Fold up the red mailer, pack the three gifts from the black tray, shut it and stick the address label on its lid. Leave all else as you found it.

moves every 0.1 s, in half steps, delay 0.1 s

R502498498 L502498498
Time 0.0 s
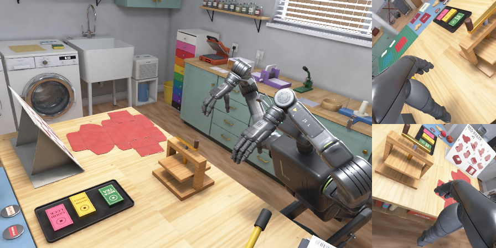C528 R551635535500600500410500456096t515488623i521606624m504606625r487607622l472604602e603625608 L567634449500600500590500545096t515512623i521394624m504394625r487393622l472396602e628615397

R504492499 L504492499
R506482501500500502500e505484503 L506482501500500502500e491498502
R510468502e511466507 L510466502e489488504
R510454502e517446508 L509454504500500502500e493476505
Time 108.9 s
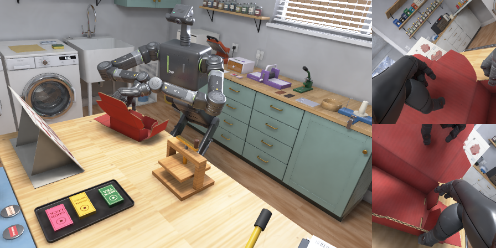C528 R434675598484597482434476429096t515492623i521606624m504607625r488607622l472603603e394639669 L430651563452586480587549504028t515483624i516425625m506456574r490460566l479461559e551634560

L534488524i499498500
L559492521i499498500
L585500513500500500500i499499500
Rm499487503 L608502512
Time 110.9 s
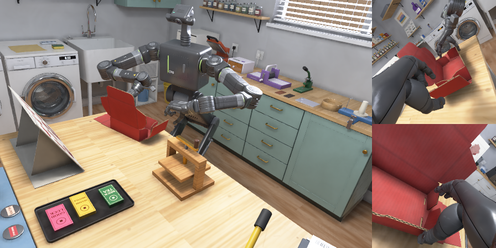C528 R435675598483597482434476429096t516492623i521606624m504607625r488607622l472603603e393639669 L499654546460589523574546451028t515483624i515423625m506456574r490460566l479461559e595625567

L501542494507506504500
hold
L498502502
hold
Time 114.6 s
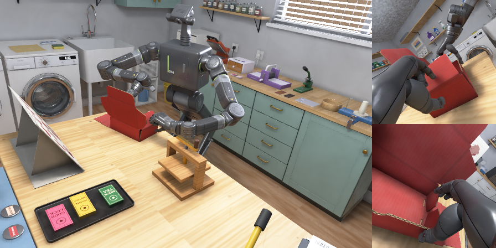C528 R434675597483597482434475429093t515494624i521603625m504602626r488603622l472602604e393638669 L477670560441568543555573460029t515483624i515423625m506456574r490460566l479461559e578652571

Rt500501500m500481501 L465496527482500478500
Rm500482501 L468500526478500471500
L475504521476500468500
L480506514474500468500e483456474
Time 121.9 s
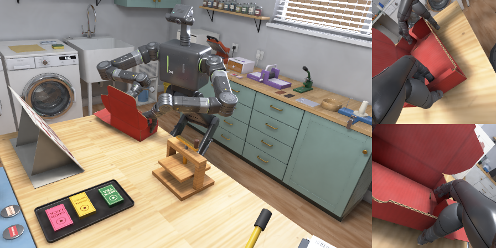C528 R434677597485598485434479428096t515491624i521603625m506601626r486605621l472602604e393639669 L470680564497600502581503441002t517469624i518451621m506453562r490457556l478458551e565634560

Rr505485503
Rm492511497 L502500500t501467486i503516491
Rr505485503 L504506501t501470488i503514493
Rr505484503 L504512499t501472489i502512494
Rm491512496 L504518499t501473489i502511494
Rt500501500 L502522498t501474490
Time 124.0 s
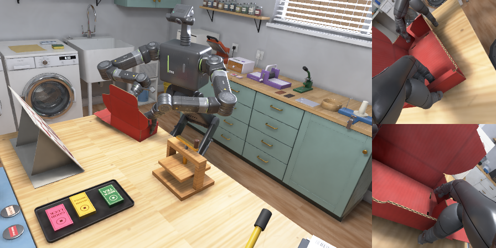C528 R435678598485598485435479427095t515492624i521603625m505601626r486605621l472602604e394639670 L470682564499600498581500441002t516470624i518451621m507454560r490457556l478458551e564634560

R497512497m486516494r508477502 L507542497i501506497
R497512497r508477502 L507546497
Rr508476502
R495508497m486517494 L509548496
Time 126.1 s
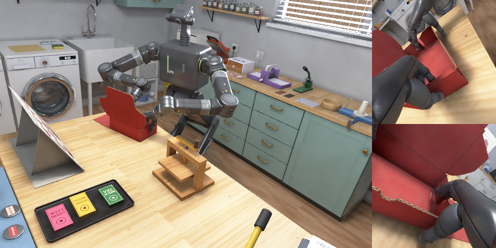C528 R434684598485598484435478427096t515492624i521603625m504603626r487604621l472602604e394642671 L469681565490599505581511442005t515473625i518453620m507452564r490457556l478458551e567637561

Rm484516493
hold
Rr509474502 Lt503464485
L507514497506498501500t502466487i501508495
L505520497502498498500t502468488i501507496
Rr508473502 L504524499501496496500t502469489i501506497
L504530499501496494500i501505497
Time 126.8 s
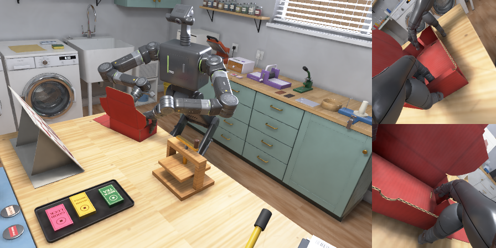C528 R434684598485597484435478427096t515492624i521603625m504602626r487604621l472602604e394642671 L469681565491600504581509442005t515473625i518453620m507452563r490457556l478458551e566637561

L504534499501498494500t502470489
L506538499501500494500t502471490
L507540497501500496500i501504498m500503500e502508502
L507542497503498497500
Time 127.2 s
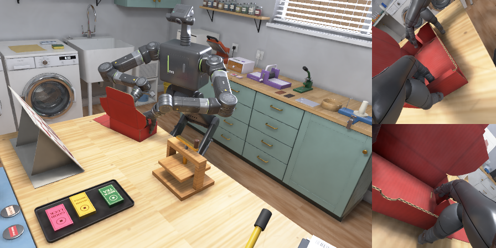C528 R435684598485598484435478427096t515492624i521603625m504603626r487603621l472602604e394642671 L469681565495600500582504442005t515473625i518453620m507453562r490457556l478458551e565636560

L507544497505498497500m500502501
hold
Rm483516494 L509544498506500499500
Rm483515494
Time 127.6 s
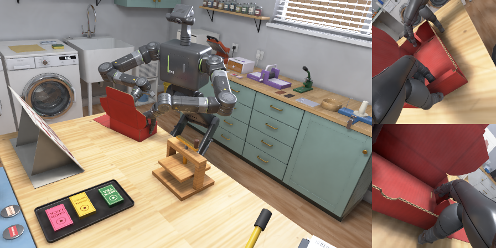C528 R435684598485598484435478427096t515492624i521603625m504603625r487603621l472602604e394642671 L469682565497600499582501443004t515473625i518454619m507453561r490457556l478458551e564634560

hold
Lt502472491
hold
Rr503497501l499505497
Rm491509497r499510497l497504497
Rm491509497r499510497l497504497
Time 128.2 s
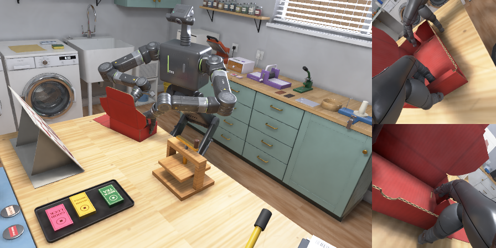C528 R435684598485598484436478427096t515492624i521603625m504604625r487605621l472603603e394642671 L469682565498600498582501443004t516473625i518454619m507453561r490457556l478458551e563634560

Rr503510496l497506496
Rr505510495l499505497 Li500503499
Rr506510495l499504498
Rr506509494l499503498
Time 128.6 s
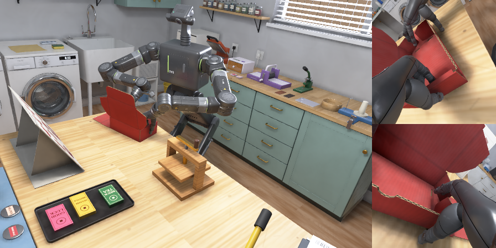C528 R434684598485598484434478428096t515492624i521603625m500611623r481621615l468610598e394642671 L469682564498600499582501443004t516473625i518454619m507454561r490457556l478458551e564634560

Rm495502499r506506496
Rm494504498r507502500
Rm494505497r507497503
Rm493505497r507497503
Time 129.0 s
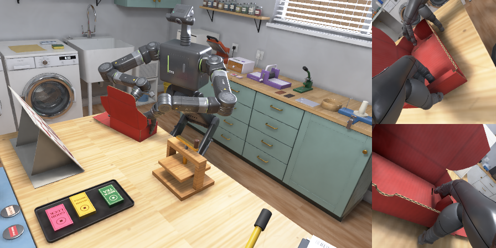C528 R434684598485598484433478429096t515491624i521603625m497612623r482632608l468613596e394642671 L469682564498600499582501443004t516472625i518453620m507454560r490457556l478458551e564634560

Rm493506497r507495504
Rr506497503
Rr506495504
L504536501
L504524501
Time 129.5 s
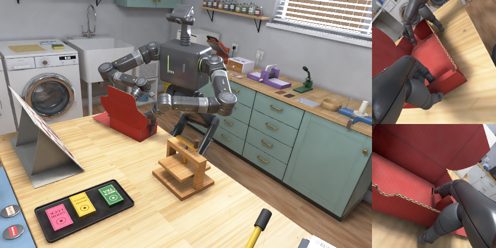C528 R434684598485598484433478429096t515491624i521603625m495613622r481634608l468613596e394643671 L469682564498600499582501443004t516472625i518453620m507454560r490457556l478458551e564634560

R501500494 L504516501
R503494495m495505497r505496503 L504508501
R503482495 L502506502
R504472499e496484491 L502506502i501506497
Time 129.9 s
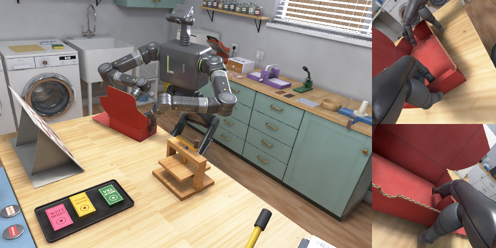C528 R434683598486598485434479428096t515491624i521603625m495613622r481633608l468613596e395642671 L469682564498600500582501443003t515471625i518452621m507453561r490457556l478458551e564634560

R504458501r505495504e494476489 Lt502475491
R503442505m494506497e494472489
R501430506m493507496e492468488 Lt502477492i502508496
R498428508 Li502509496
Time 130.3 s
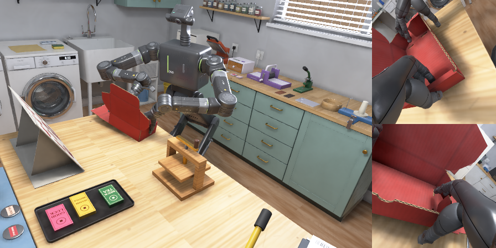C528 R435675598486598485434479428096t515492624i521603625m493613622r481633608l468613596e394639669 L469682564498600501582503443001t515468624i517450621m507454562r490457556l478458551e564634560

R499446506
R499470504m495508496
Rm496507497r504494504 Lt502479493i500508497
hold
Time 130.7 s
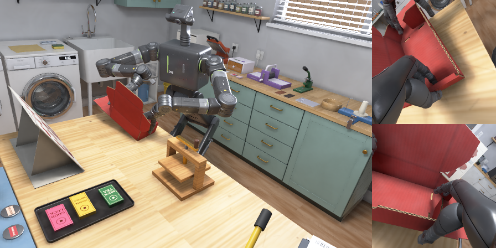C528 R435666598486598485434480428096t515491624i521603625m493612622r481634608l468613596e393634667 L469682564497600502582504443001t515468624i518449621m507455563r490457556l478458551e565635560

Rm496508497r503495504
hold
R498506502m497509496
R498526500m498507497r503494504
R498544500
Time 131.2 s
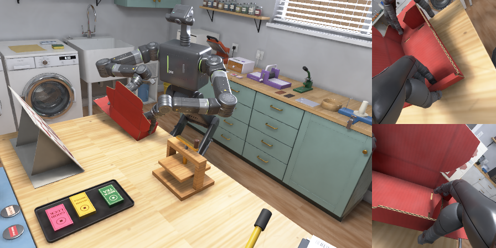C528 R435667598486598485434480428096t515492624i521603625m493613622r481634608l468613596e393634667 L469682564497600503582504443001t515467624i517449621m507455563r490457556l478458551e565635560

R500558500r502494504 Lt503480493i502510496
R500556500m497507497e504522511 Li502511495
R500552500
R498540500
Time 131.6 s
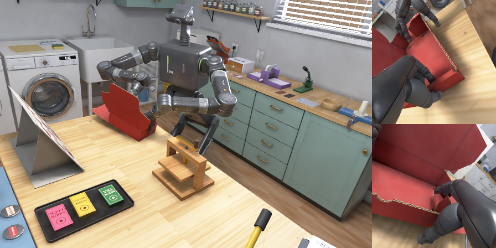C528 R434677598486598485434479428096t515492624i521603625m493614621r480632609l468613596e393639669 L469682565497600502582503443002t515469625i517450621m507453563r490457556l478458551e564635560

R500532500m497505498r504495504
R502520500m497504498 Lt503476492i502508496
Rr504495504
R502504502
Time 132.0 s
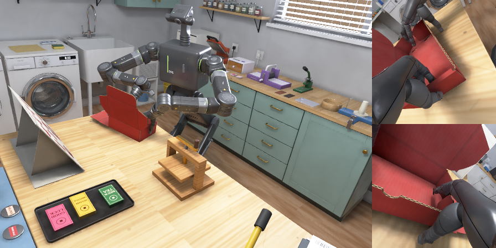C528 R434682598485598485434479428096t515491624i521603625m493615621r480633608l468613596e394641670 L469682565498600501582502443004t515470625i518451621m506452563r490457556l478458551e564634560

Rr504495504
hold
Rm497503498
Ri500503499m506491503r503506495
Rr502508493
Rm505492502r500508493
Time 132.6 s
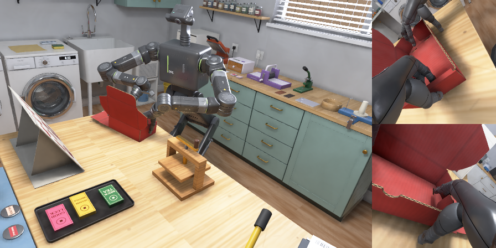C528 R434683598485598484434479428096t515491624i521603625m495613622r481634608l468613596e394642671 L469682565498600500582502442004t515470625i519451621m506452563r490457556l478458551e564634560

Ri500502499m502496500r496507492
Rm502497500r496502497 Li500509496
Ri501500500m503496501r498499501
Ri500496501m503495501r500497504
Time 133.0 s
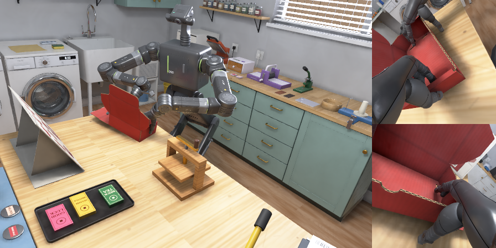C528 R434683598486598485434479428096t515491624i521606624m500606623r479644598l468613596e394642671 L469682564498600501582502443003t516470625i518451621m507453563r490457556l478458551e564635560

Rm503494501r501497503
Rm502494500
Ri500497500m502494500
Ri500497500m502495500
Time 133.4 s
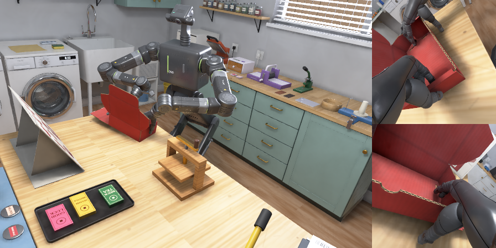C528 R434683598486598485434479428095t515492624i521602625m504600624r479640602l468613596e394642671 L469682564498600501582502443003t515470625i518451621m507453563r490457556l478458551e564635560

Ri500497500m502495500
Rm502495500
Rm502494500
Rm502494500
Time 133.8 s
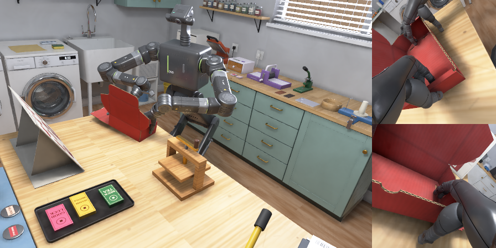C528 R434683598486598485434479428090t515492624i521598625m506595624r479640602l468613596e394642671 L469682564498600501582502443003t515470625i518451621m507453563r490457556l478458551e564635560

Rm502494500
R502500500m502494500
Rt500499500m502494499
Rm502494499
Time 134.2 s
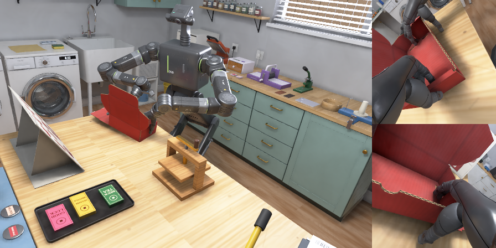C528 R434683598486598485434479428088t515492624i521598625m509591624r479640602l468613596e394642671 L469682564498600501582502443003t515470625i518451621m507453563r490457556l478458551e564635560

Rm501494499
Ri499501500m501495500
Lt502480493i501507496
L502504502t501491498i501503499m500501500
L502502500t500501500i500499500m500500501
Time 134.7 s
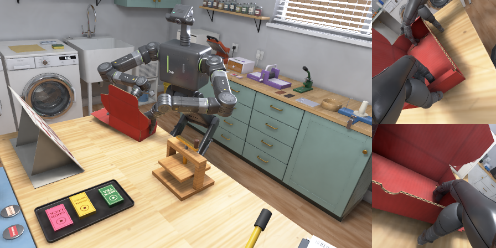C528 R434683598486598485434479428086t515491624i522598625m510586623r479640602l468613596e394642671 L469682564498600501582502443003t515470625i518451621m507453563r490457556l478458551e564634560

L502500500
L502498500t500501500i499498500
R500488502 L502494500t500501499i499497500
R502476502 L502490500t500504499i499494501m500501501r500501501l500500501
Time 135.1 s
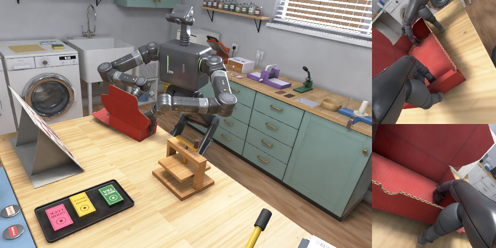C528 R434683598486598485434480428085t515491624i522598625m510584623r479640602l468613596e394642671 L469681564498600502582503443007t515473625i517449621m507453563r490457556l478458551e564635560

R502452502r502501500 L500478500t500508499i498484503m500503505r500502503l501502504
R503430503r503501500e493468484 L500466502t500510499i498481504m500502506r500503504l500501503
R503414505e492458482 L500450502t500506500i499484503m500503505r500501506l500501504
R501412506r502500500e491456484 L502436502t500501500m500500502r500501505l500500503
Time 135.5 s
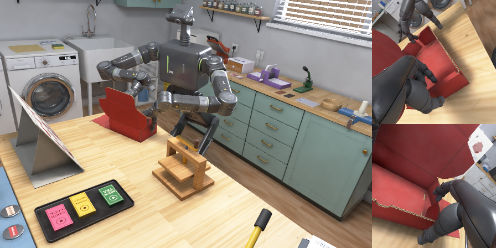C528 R435673598486598485434479428085t515491624i522598625m510584623r481641602l468613596e394639669 L469677564497600502582503443024t515483624i515432625m507455569r490459560l478459554e564633559

R481432510491488496500 L496434509496498501500i500496500m500501504r500500504l501500503
R454460512481472492500 L490444518492498500500
R429480517474460490500 L484452525488496499500m500500503r500500502l500500502
R421484521470454489500 L481452529485496501500
